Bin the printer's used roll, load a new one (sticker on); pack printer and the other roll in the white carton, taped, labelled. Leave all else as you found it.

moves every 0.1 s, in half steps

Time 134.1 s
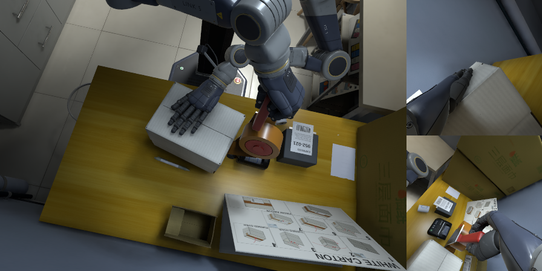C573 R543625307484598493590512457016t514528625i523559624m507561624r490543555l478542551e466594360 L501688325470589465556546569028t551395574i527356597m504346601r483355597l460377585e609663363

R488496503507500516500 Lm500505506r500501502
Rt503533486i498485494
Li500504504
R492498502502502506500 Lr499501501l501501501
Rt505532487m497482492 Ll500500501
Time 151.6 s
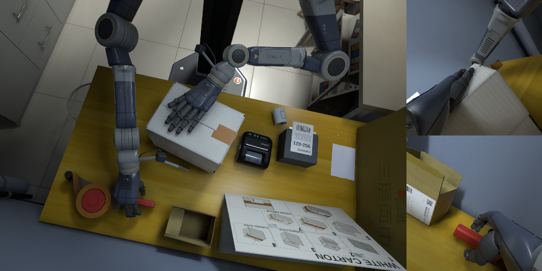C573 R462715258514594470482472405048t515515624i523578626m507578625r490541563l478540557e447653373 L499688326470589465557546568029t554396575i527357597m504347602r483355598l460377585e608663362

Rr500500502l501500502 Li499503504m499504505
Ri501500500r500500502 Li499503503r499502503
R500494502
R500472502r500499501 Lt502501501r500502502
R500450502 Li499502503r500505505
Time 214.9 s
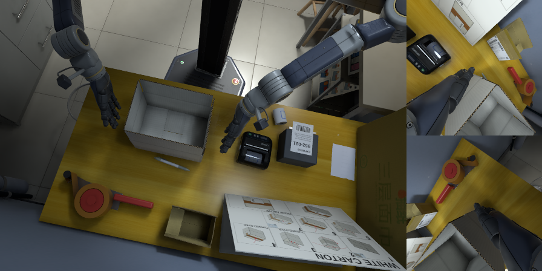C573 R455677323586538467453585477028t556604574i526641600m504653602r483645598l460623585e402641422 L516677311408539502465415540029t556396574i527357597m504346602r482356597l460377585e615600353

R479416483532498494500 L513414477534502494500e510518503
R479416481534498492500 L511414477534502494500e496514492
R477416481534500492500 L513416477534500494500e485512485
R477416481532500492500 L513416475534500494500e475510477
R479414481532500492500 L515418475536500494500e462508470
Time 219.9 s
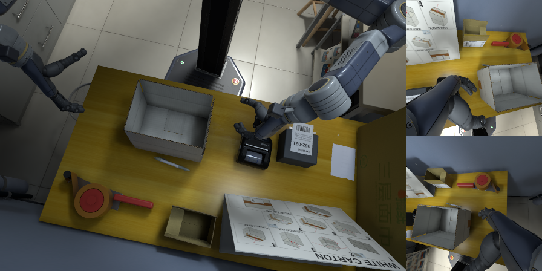C573 R431650332574557535481567429096t515469612i521623612m504624614r487625609l471621589e403621410 L537658316449560562508432573057t515489625i524417625m506417625r490460566l478461559e623615359

R485502519480470505500 L517512519482530503500e511516511
R487502521480470505500 L517510517482530503500e513516515
R487504519480472503500 L517512519480530503500e511518513
R485502519478472503500 L515510519480530505500e509518512
R485504521480470503500 L517512519482530505500e511522515
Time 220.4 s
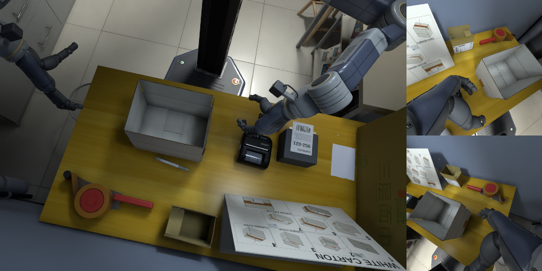C573 R427652336561567542501552414096t515469612i521623612m504624614r487625609l471621589e402624413 L542662320465570562532447578057t515489625i524417625m506417625r490460566l478461559e627620363

R485500519480470503500 L515510517480530503500e509516514
R487504519480472503500 L517512519480530503500e509518516
R487504521480472503500 L517512519482530503500e509522516
R485502519480470503500 L517510519482530505500e509516516
R485504519480470503500 L515512519480530505500
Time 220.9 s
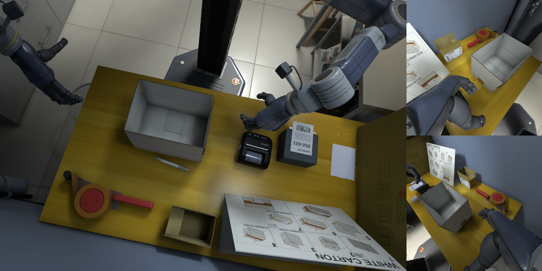C573 R422653341547577543526535410096t515469612i521623612m504624614r487625609l471621589e400626416 L547666325480580556556462574057t515489625i524417625m506417625r490460566l478461559e630624368

R487502521478472503500 L517512519480530503500
R487502523478472503500 L517510521480530503500
R485502521480470503500 L517510521480530503500
R485502521480470503500e496498508 L517512521482530505500
R485504521480470503500e497500512 L517512519482530505500
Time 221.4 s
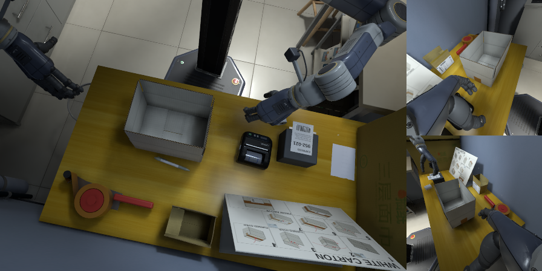C573 R417654346533587538550518415096t515469612i521623612m504624614r487625609l471621589e399628420 L552669329492589544577477560057t515489625i524417625m506417625r490460566l478461559e633630375

R485504521480472505500 L517512519480530503500
R485504521480472503500 L517512521480530503500
R485504521480470503500 L517512521482530503500
R487504521480470503500 L519512521482530503500e507514526
R487502523480472503500 L519514521480530503500e508514528
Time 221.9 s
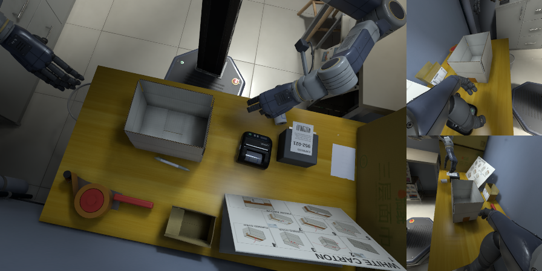C573 R412656351521594528572505430096t515469612i521623612m504624614r487625609l471621589e399630423 L557673334499596528592489539057t515489625i524417625m506417625r490460566l478461559e635636382

R485502523480472503500 L519512521480530505500e506518530
R485504523480470505500 L519512521482530505500e504518528
R485504521480470503500 L519512519482530503500
R485504521480470503500 L517514521480530503500
R485504521480472503500 L519514521480530503500
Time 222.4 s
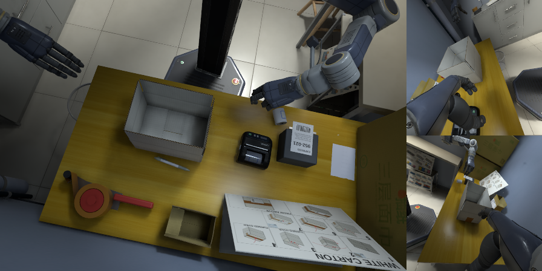C573 R408657356512598513588496453096t515469612i521623612m504624614r487625609l471621589e398633427 L562677338501600510599498512057t515489625i524417625m506417625r490460566l478461559e636641391

R485504523480472503500e495496516 L519512521482530503500
R489502517486480503500e495490516 L515508515486522503500
R496500508494492502500
R500500502498498500500
hold
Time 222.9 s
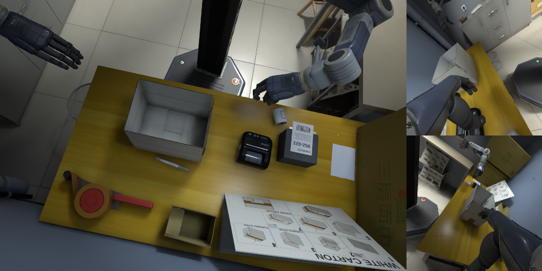C573 R405658359509600504594493467096t515469612i521623612m504624614r487625609l471621589e397632430 L565679341500600500600500497057t515489625i524417625m506417625r490460566l478461559e636644396

hold
B502504507
B505512523
B508521538
B510525544
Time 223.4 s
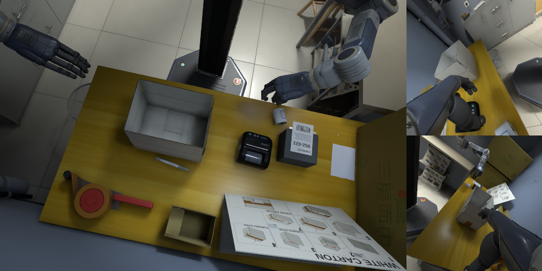C573 R414659348510599504596492473096t515469612i521623612m504624614r487625609l471621589e403632418 L575679341501600500600499503057t515489625i524417625m506417625r490460566l478461559e643643400

B509522538
B505513523
hold
hold
hold
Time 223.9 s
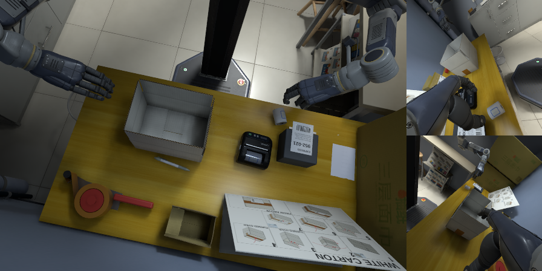C573 R428658336508600505598493480096t515469612i521623612m504624614r487625609l471621589e410632405 L589679340500600500599500511057t515489625i524417625m506417625r490460566l478461559e651644405

hold
hold
hold
hold
hold
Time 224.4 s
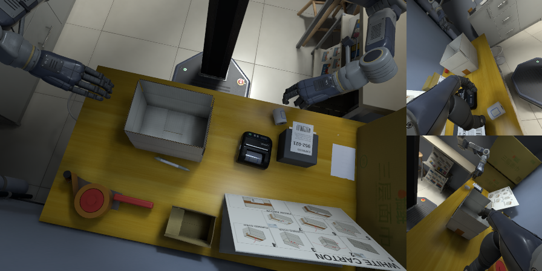C573 R428658335508600505598493480096t515469612i521623612m504624614r487625609l471621589e410632405 L589679340500600500599500511057t515489625i524417625m506417625r490460566l478461559e651644405

hold
L500504502
L500532502
L500560502
L498570504
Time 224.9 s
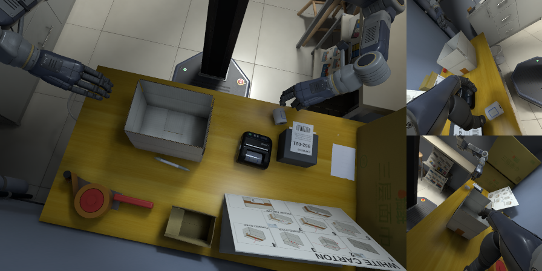C573 R428658335508599505598493480096t515469612i521623612m504624614r487625609l471621589e410632405 L588686340500600500599500511057t515489625i524417625m506417625r490460566l478461559e650647406

L498566504e487526511
L498542502e494512504
hold
hold
hold
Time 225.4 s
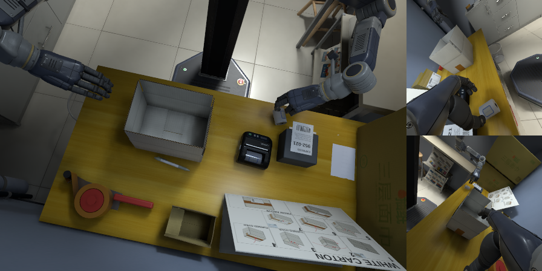C573 R428658335509599505598493480096t515469612i521623612m504624614r487625609l471621589e410632405 L588695340500600500599500511057t515489625i524417625m506417625r490460566l478461559e648651408

hold
hold
L502498502
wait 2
L500498502
hold
L500506502
L498538504
L494570506
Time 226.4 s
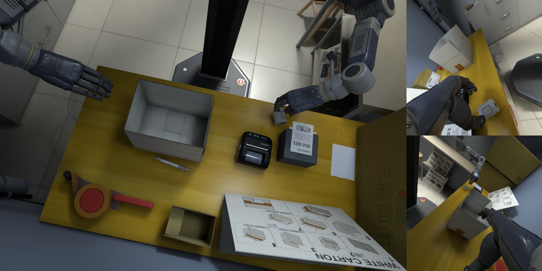C573 R428658335508599505598493480096t515469612i521623612m504624614r487625609l471621589e410632405 L588697340500600500599500511057t515489625i524417625m506417625r490460566l478461559e647652409

L494576506
L496566504
L498554502e488516503
L500542502e492510500
L500524502
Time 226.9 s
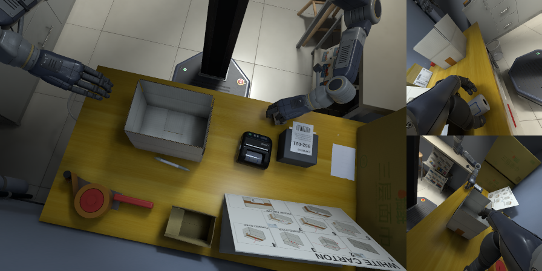C573 R428658335509599505598493480096t515469612i521623612m504624614r487625609l471621589e410632405 L587716341500600500599500510057t515489625i524417625m506417625r490460566l478461559e643659411

L500508502
hold
Lt500496500i500504500m500504500
Li500505500m500505500
Lt499496500i500505500m500505500
Lt499496500i500505500m500505500
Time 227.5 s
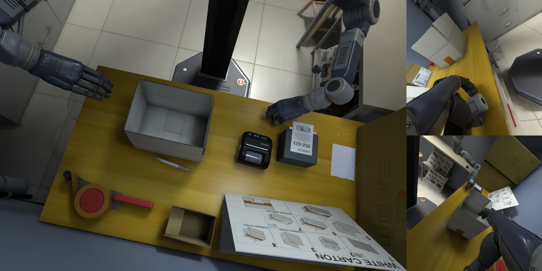C573 R428658335509599505598493480096t515469612i521623612m504624614r487625609l471621589e410632405 L587717341500600500599500511050t515486625i524421625m506421625r490460566l478461559e642659411

Lt500496500i500505500m500505500
Lt500496500i500505500m500505500
Lt500495500i500505500m500505500
Lt500495500i500505500m500505500
Lt500495500i500505500m500505500
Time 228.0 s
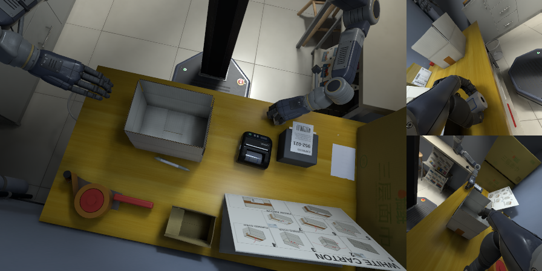C573 R428658335508599505598493480096t515469612i521623612m504624614r487625609l471621589e410632405 L587717341500600500599500511038t515481625i524428625m506428626r490460566l478461559e642659411

Lt500500499i500505500m500506500
Li500506500
Li500506499m500507499
Lt500498500i500507500m500507499
Lt500498500i500507499m500507499
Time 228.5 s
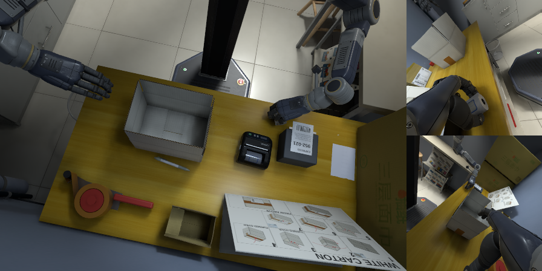C573 R428658335509599505598493480096t515469612i521623612m504624614r487625609l471621589e410632405 L587717341500600500599500511038t515486624i524433626m507433626r490460566l478461559e642659411

hold
Li499508499m500507499
Lt501496500m500507499
hold
Lt501492500i499503499m499503499
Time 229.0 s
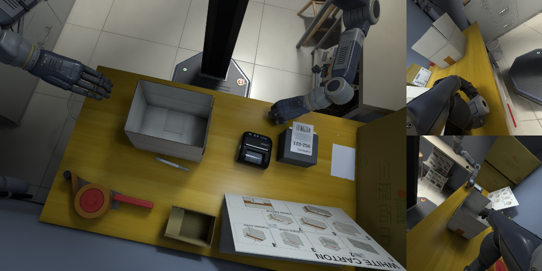C573 R428658335509599505598493480096t515469612i521623612m504624614r487625609l471621589e410632405 L587717341500600500599500511037t514490625i524438626m507438626r490460566l478461559e642659411

Lt501485499i499505498m499505497r500500498l501500499
Lt501480497i499508497m499507496r500500497l501500497
Lt501479497i499509497m500508496
Lr500500497
Lr500500497l501499498
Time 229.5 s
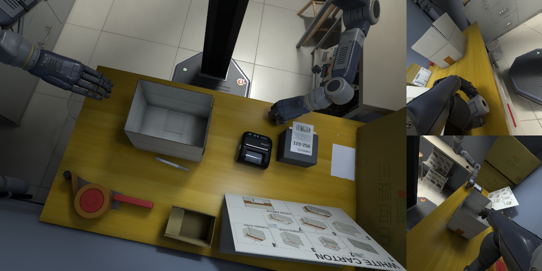C573 R428658335509599505598493480096t515469612i521623612m504624614r487625609l471621589e410632405 L587717341500600500599500511036t514489624i524438626m507437626r490460562l479461556e642659411

Lm499509497l501499498
Lr500500497l500499498
Ll500500498
Lr500499497l500500498
Ll500499498
L502492502r500499498l500499498
L502456502r500499498
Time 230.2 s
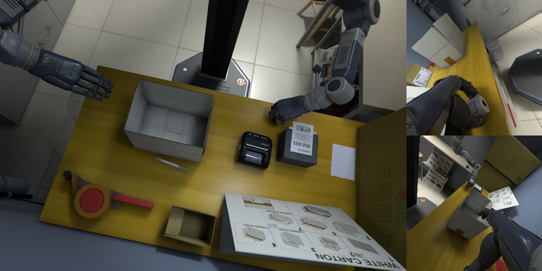C573 R428658335509599505598493480096t515469612i521623612m504624614r487625609l471621589e410632405 L587715341500600500599500511036t514489624i524438626m506437626r490459557l478459552e643659411

L500420500l500499499
L488410495500502500500r499499499e520468471
L471416486r499498499e517470453
L453428475500506502500e508476429
L438438467500508502500e499478412
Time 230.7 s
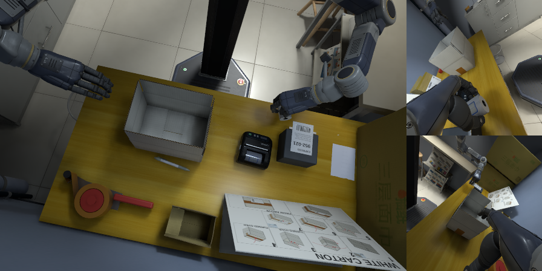C573 R428658335508600505598493480096t515469612i521623612m504624614r487625609l471621589e410632405 L579693337500600500600500507036t514489624i524438626m506437626r490457556l478458551e647652401

L430442464500508500500
L428444462500506500500
L428444462500506500500
L428444464500508500500
L428444464500508502500e465462410
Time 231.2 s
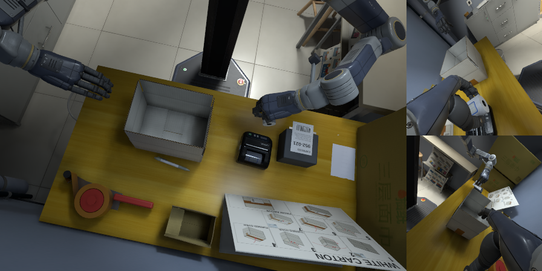C573 R428658335508600505598493480096t515469612i521623612m504624614r487625609l471621589e410632405 L561679327500600501600500501036t514489624i524438626m506437626r490457556l478458551e642644374

L430444464498508502500e459458414
L430442464498508500500e451460419
L428444464500506500500e446460423
L426448468500506502500e442460431
L424452474498508502500
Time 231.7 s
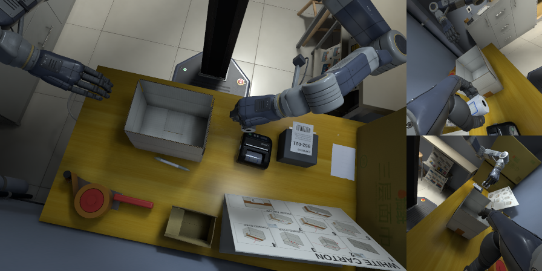C573 R427658335508599505598493480096t515469612i521623612m504624614r487625609l471621589e410632405 L539663315500600501600500493036t514489624i524438626m506437626r490457556l478458551e628633352

L423460482498508500500
L418470495498506500500
L412480505498506502500e432480460
L411488513500506502500e434478466
L409496521500506500500
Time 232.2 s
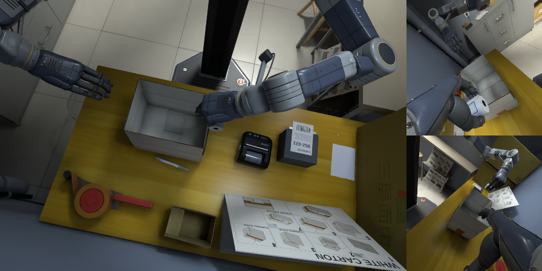C573 R427658335509599505598493480096t515469612i521623612m504624614r487625609l471621589e410632405 L517657314500600501599500487036t514489624i524438626m506437626r490457556l478458551e610626340

L405498525498506500500
L405498525498506500500
L405498523500504502500e417488483
L407498523500504502500e419486488
L409498525498506502500e413488493
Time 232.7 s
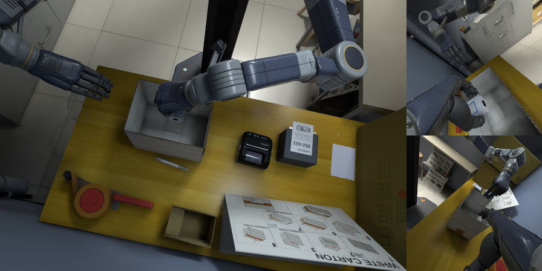C573 R427658335509599505598493480096t515469612i521623612m504624614r487625609l471621589e410632405 L488657321500600501598500481036t514489624i524438626m506437626r490457556l478458551e588622334

L413502523498506500500e412492499
L421510520498506500500e420498504
L443522515e444508507
L466532510500502502500e466514506
L486542507
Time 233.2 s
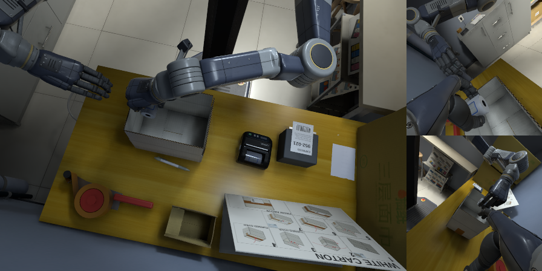C573 R427658335509599505598493480096t515469612i521623612m504624614r487625609l471621589e410632405 L471663325500600501597500477036t514489624i524438626m506437626r490457556l478458551e570623335

L498548504
L502530502
L504510502
hold
hold
hold
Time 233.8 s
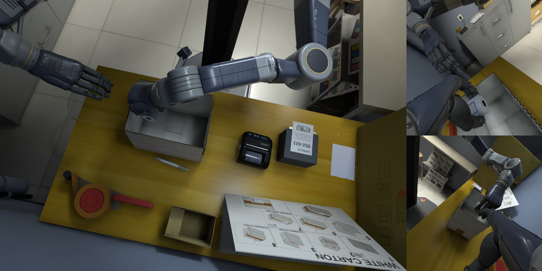C573 R427658335509599505598493480096t515469612i521623612m504624614r487625609l471621589e410632405 L471669325500600501597500477036t514489624i524438626m506437626r490457556l478458551e570627335

hold
L504496502
hold
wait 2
L502538498498498500500
L502580494498496500500
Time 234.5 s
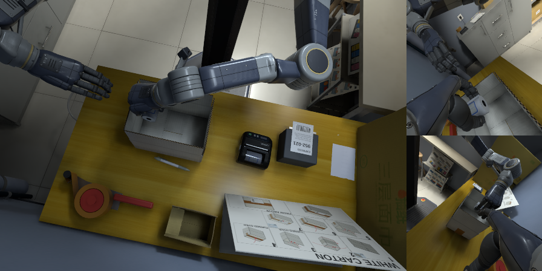C573 R427658335509599505598493480096t515469612i521623612m504624614r487625609l471621589e410632405 L471669325500600500597500478036t514489624i524438626m506437626r490457556l478458551e570628335

L502600498e499550512
L502600500e493544512
L502598500e491546517
L502592498e487546519
L499578488e483538519
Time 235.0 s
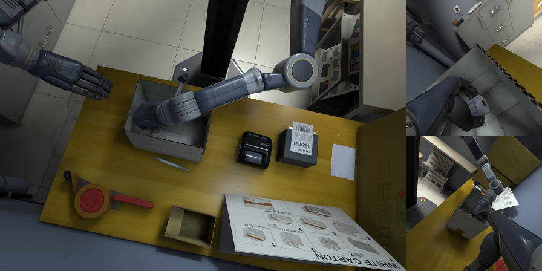C573 R427658335509599505598493480096t515469612i521623612m504624614r487625609l471621589e410632405 L471699323500600500598500479036t514489624i524438626m506437626r490457556l478458551e569641339

L499564480e473528516
L499550484
L500540494
L502532500
L502524502
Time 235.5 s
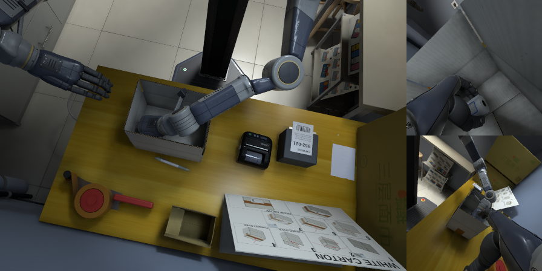C573 R427658335509599505598493480096t515469612i521623612m504624614r487625609l471621589e410632405 L470713320500600500598500479036t514489624i524438626m506437626r490457556l478458551e564648343

L502514502
hold
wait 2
Lt501483499i499503499m500503498r500501502l500501501
Lt501490500i500493500m500493499r500501503l501502505
Lt501495500i500488500m500486500r500502508
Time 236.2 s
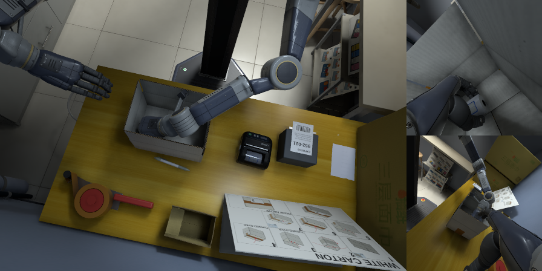C573 R427658335509599505598493480096t515469612i521623612m504624614r487625609l471621589e410632405 L470715320500600500598500479037t514487625i524435626m506434626r490458557l478459552e563648344

Li500486499m500487499r500501505l500501504
Li499489499m500489500
L502498502i499495499m500494499r500500502l500500502
Lm500496500
Li500501500r500500502
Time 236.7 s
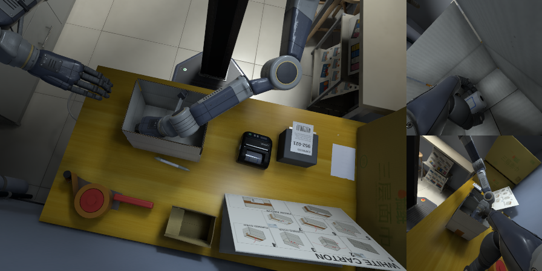C573 R427658335509599505598493480096t515469612i521623612m504624614r487625609l471621589e410632405 L470716320500600500598500479048t515484624i523421625m506420625r490459563l478460557e563649344

Lm500499500r500500502l500500501
L502492502m500501500
L502466504
L504438508m499502500r500501501l501501501
L507420518m500502500e523464479
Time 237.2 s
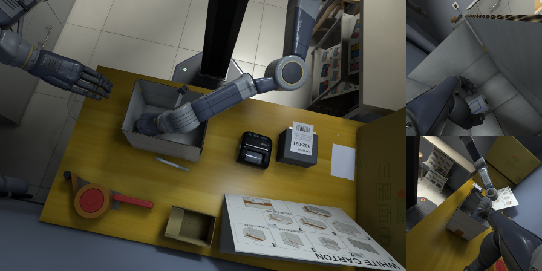C573 R427658335509599505598493480096t515469612i521623612m504624614r487625609l471621589e410632405 L470707321500600500598500479047t515484624i524422625m506421625r490460566l478460559e566646342

L507414526e523458477
L505412520e515458481
L504414508e507462486
L502414502e503460488
L502414502e497458488
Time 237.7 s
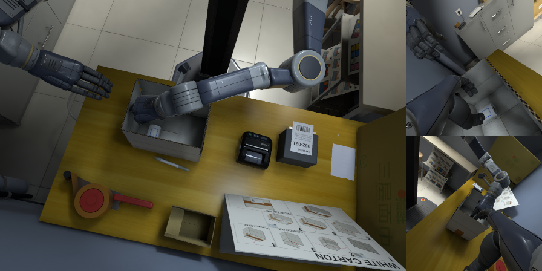C573 R427658335509599505598493480096t515469612i521623612m504624614r487625609l471621589e410632405 L471685324500600500598500479047t515484624i524422625m506422625r490460566l479461559e571635337

L502414502e495456490
L502414502e494456492
L502414502e494456494
L502420502
L502450502
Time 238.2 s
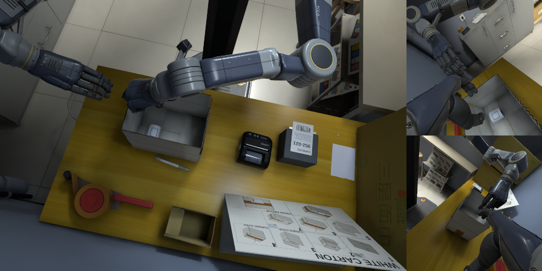C573 R427658335509599505598493480096t515469612i521623612m504624614r487625609l471621589e410632405 L471661324500600500598500479047t515484624i524422625m506422625r490460566l479461559e570623335

hold
hold
hold
hold
L542498500500490500500
R508498502t500501501i500501500r500499501l500499501 L582498495500482500500
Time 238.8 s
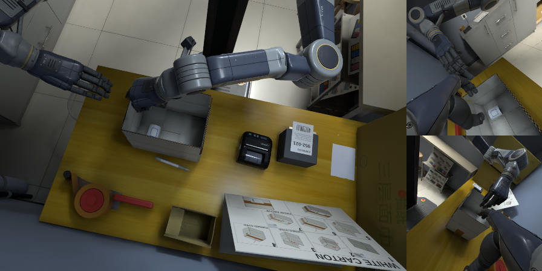C573 R427658335509599505598492480096t515469612i521623612m504624614r487625609l471621589e410632405 L474660324500600500598500482047t515484624i524422625m506422625r490460566l479461559e573622334

R544498492t500503502i500499501m500499501 L600498494500480500500e600502496
R577498484500502500500t500501501i500499501 L600500494500478500500e600500504
R589498481t500502502i500498501m500498501 L596500495500478500500e591504511
R589500481500502500500t500499499i500500501m500500499 L594498495502480500500e587504517
R589500481t500499499m500501499 L592498495502480500500e585506523
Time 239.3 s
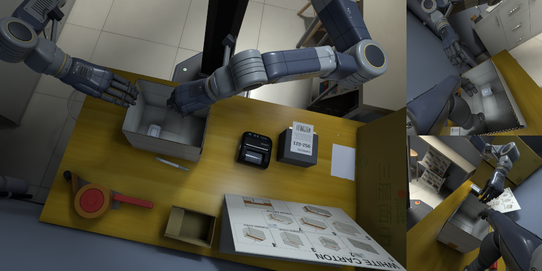C573 R448659331508599506597493479096t515471613i521623613m504623614r487624610l471620590e412635402 L503660322499600500600501504047t515484624i524422625m506422625r490460566l479461559e601623336

R589500481500502500500 L594498495500480500500e584504529
R591500481 L596500495500480498500e584502535
R591500481498504500500i500500499 L596500495500478498500
R589498481 L594498495500478500500
R587498481500502498500e522496461 L594498495500480500500
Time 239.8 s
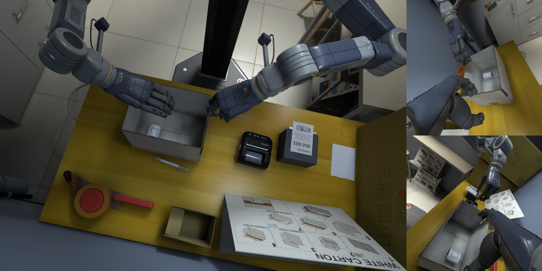C573 R470659326508600505597493477096t515470613i521623613m504624614r487624610l471620590e417637393 L526660320499600499597501523047t515484624i524422625m506422625r490460566l479461559e624625348

R587500479500502498500 L594500497502480498500
R589500481 L592500497502480498500e563504559
R589500481498502500500 L592498495500480500500e560502563
R587498481 L594500495500480500500e552508565
R587498481500502500500 L592500495500478500500e544510566
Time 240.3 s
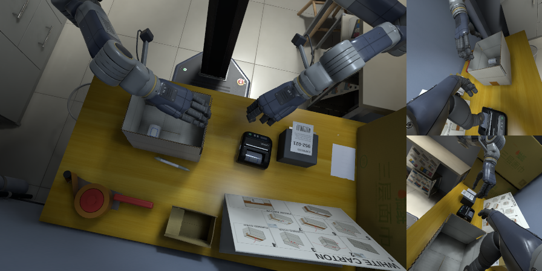C573 R497659319508600505597493475096t515470613i521623613m504624614r487624610l471620590e425635381 L554660318499600500590501543047t515484624i524422625m506422625r490460566l479461559e642628365

R587500481500504498500 L592498495500478498500e540508566
R589504481 L592498495500480498500e536504566
R589508481498502500500 L592500495500480500500e527506563
R589512483 L592500495500480500500e526506565
R589516485 L592498495500480500500
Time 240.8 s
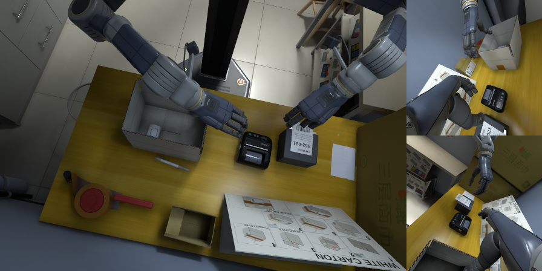C573 R522661314508600505596494473096t515470613i521623613m504624614r487624610l471620590e438633369 L580660317499600499580501560047t515484624i524422625m506422625r490460566l479461559e652630385

R587522485 L592498495502478498500
R587528485e562502469 L592498495502478498500
R587530487e564500470 L590498497500480498500
R589532487e569502474 L584498497500480500500
R587534487e573504478 L552498499500488500500
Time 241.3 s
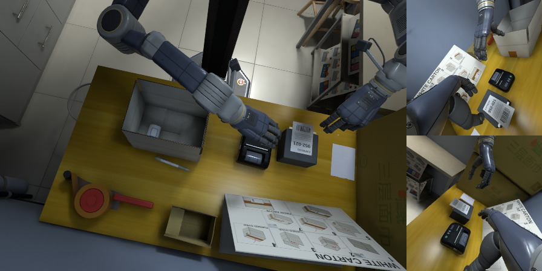C573 R547670309508600505596494473096t515470613i521623613m504624614r487624610l471620590e456633361 L605660315499600500567500575047t515484624i524422625m506422625r490460566l479461559e654632400

R581536488e573506482
R562550491e558516493
R540566494
R518580497 L496498502
R504582502
